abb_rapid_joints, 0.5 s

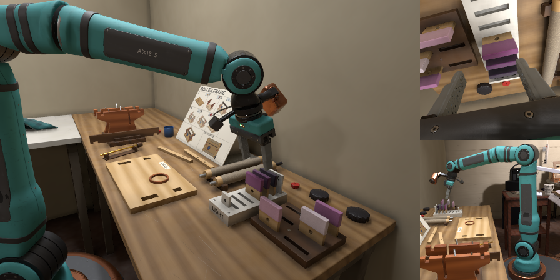R joints 16 -4 106 10 64 -35, 655 -140 150, 28 8 -96, -27 96 0, 70. Camera 371 -659 386, 28 91 -31, 96 -29 2
MoveAbsJ [16.5,-3.6,105.7,9.9,63.8,-35.5], vmax, fine, tool0;
g_MoveTo 70.3;

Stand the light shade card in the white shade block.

MoveAbsJ [22.9,5.3,98.0,11.7,63.3,-42.7], vmax, fine, tool0;
g_MoveTo 69.7;
